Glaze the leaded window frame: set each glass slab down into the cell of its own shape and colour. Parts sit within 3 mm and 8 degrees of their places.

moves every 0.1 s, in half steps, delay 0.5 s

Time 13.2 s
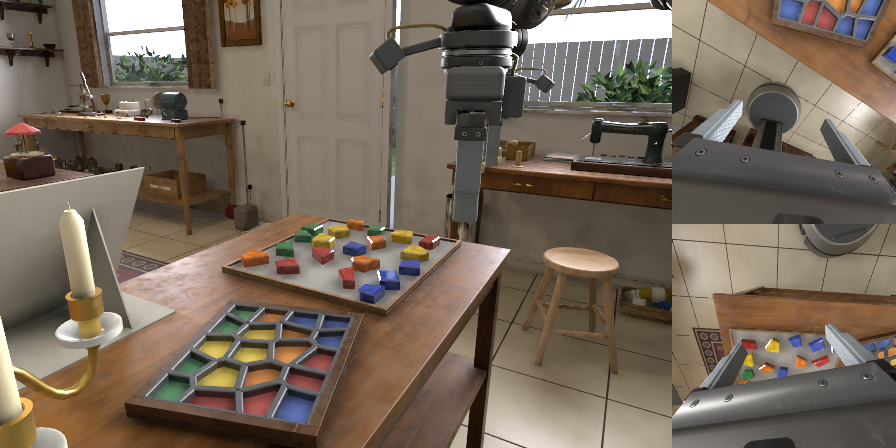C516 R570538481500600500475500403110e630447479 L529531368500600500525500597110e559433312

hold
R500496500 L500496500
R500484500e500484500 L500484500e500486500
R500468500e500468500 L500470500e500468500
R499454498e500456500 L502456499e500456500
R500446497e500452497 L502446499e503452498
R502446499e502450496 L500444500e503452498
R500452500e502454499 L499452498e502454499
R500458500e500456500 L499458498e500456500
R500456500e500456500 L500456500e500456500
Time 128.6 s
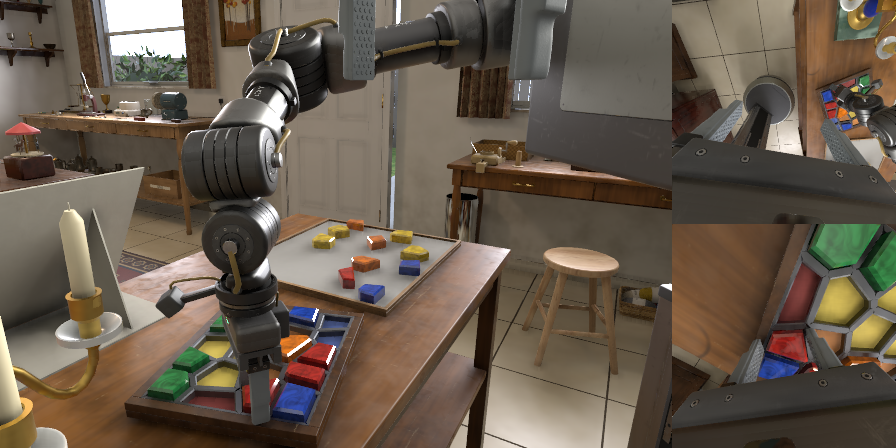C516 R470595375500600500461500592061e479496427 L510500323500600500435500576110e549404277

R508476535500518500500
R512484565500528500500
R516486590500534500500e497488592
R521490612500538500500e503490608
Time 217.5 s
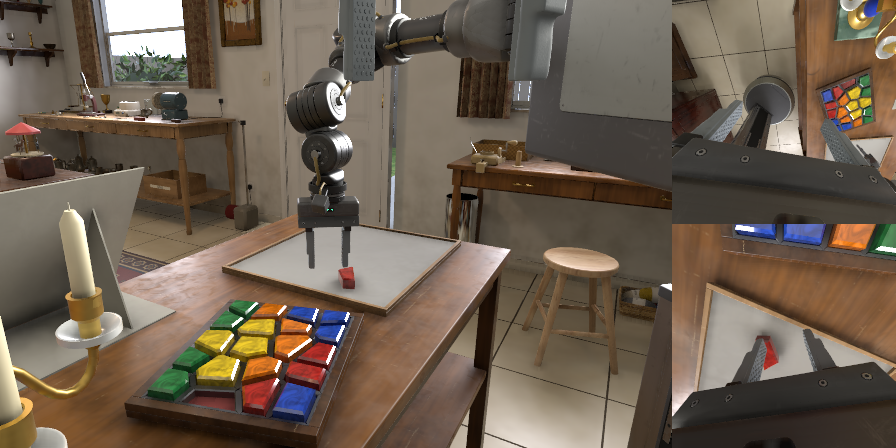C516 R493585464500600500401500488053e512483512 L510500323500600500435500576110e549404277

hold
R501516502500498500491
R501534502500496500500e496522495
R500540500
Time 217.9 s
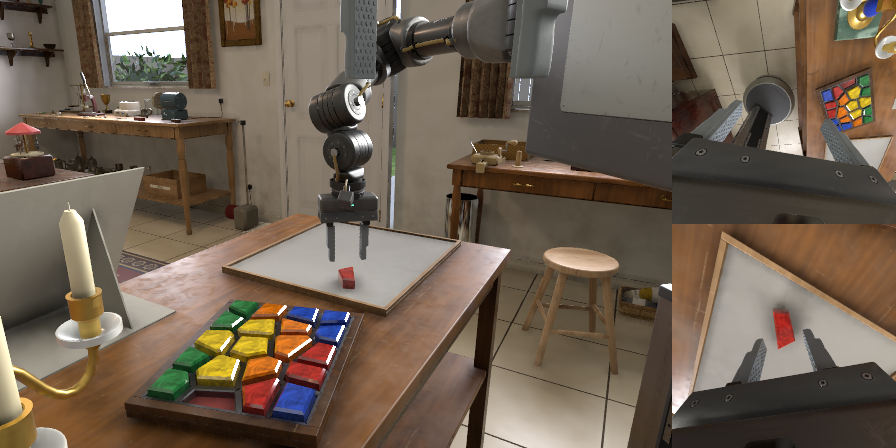C516 R501586473500600500401500483053e522483520 L510500323500600500435500576110e550404277

R497536500
R497528500
R500518500
R502508499
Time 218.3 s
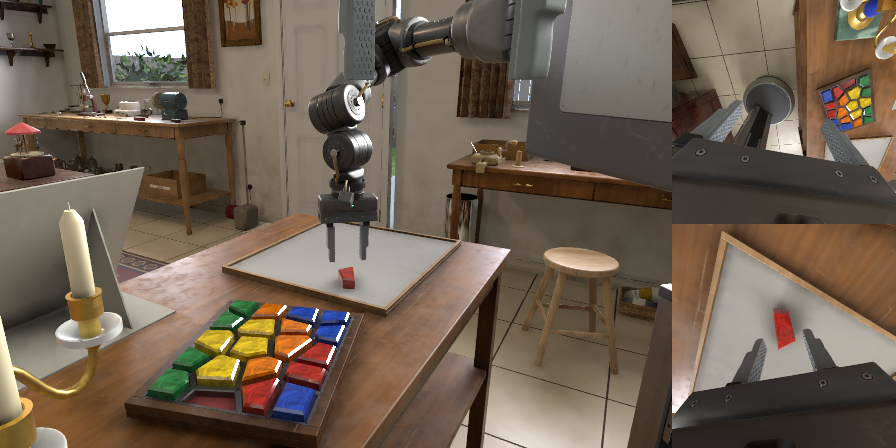C516 R501587473500600500402500483053e522484520 L510500323500600500435500576110e550404277

hold
hold
hold
R500500500498500501460
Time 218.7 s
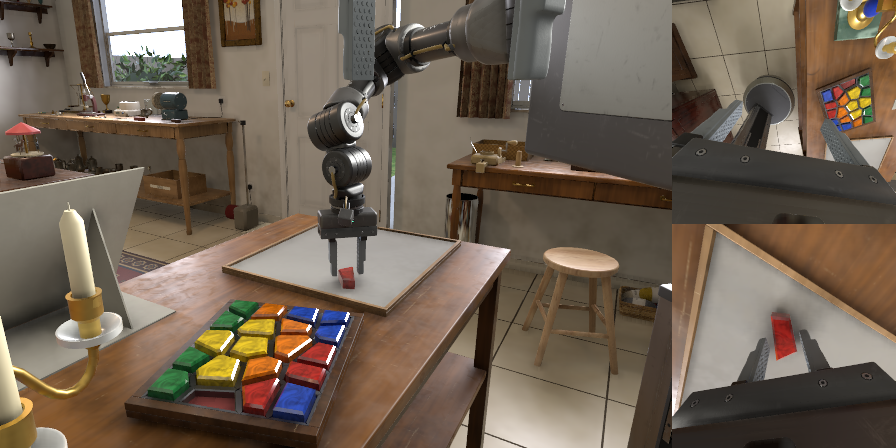C516 R501595474500600500402500481044e520488518 L510500323500600500435500576110e549404277

R500500500498500501460
R500500500500500500460
R500500500500500500469
R499498498
R500488500
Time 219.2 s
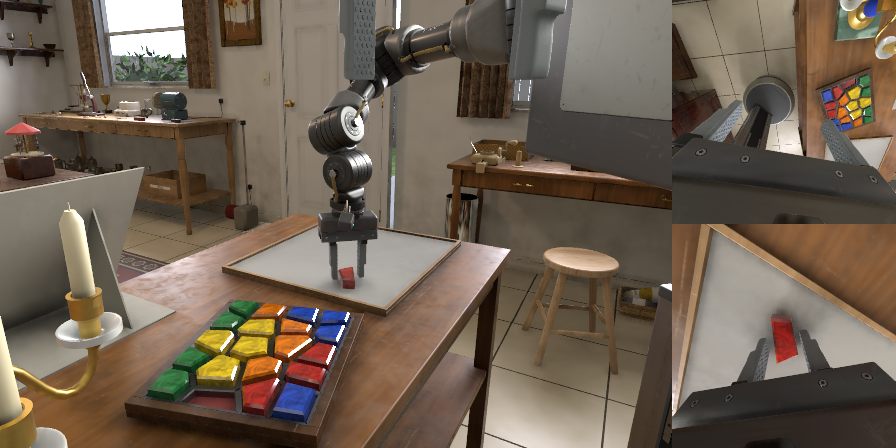C516 R501596474500600500402500481044e520489518 L510500323500600500435500576110e549404277

R500474500
R500460500
R499454496500502500500
R495458484500512500500
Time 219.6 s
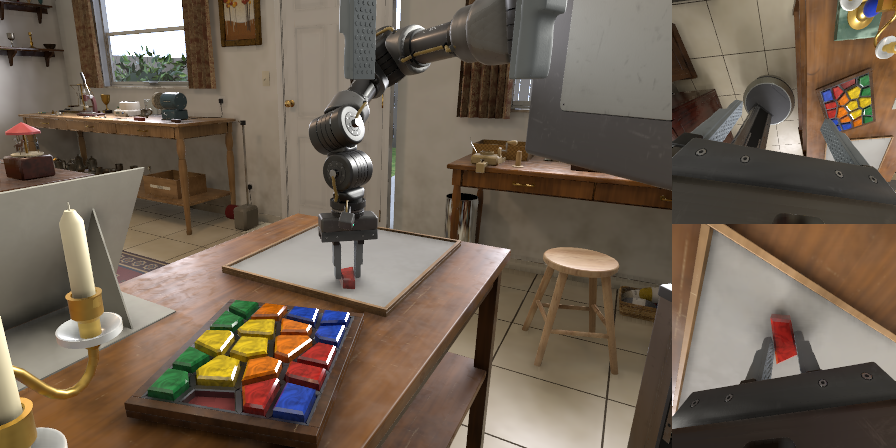C516 R501596474500600500402500481029e521489518 L510500323500600500435500576110e549404277

R485466469500526500500
R473472445500540500500
R464476424502552499500
R458484403502556499500e404496423
